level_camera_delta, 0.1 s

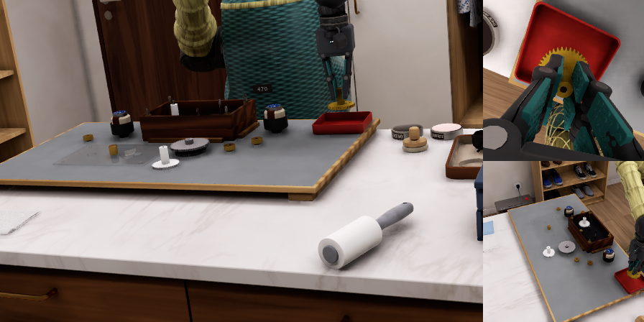R 176 418 1829, 0 100 -1, -97 0 25, 13. Camera 540, -4 29 96, 99 13 0

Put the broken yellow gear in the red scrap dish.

R499504498500500500487
